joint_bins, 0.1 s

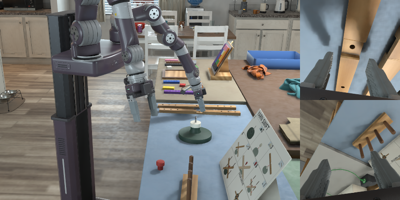R joints 30 8 54 97 -3 1 2, 387 -378 312, 28 -16 -95, 50 87 -1, 72. L joints 40 78 54 18 31 16 -56, 446 475 37, 30 7 -95, -22 97 0, 60. Torso joints 922. Base. Camera 784 -1507 808, -30 89 -34, 95 32 0

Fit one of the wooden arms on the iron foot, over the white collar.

128 128 128 128 128 128 128 195 127 138 117 127 124 129 133 163 128 128 128 128
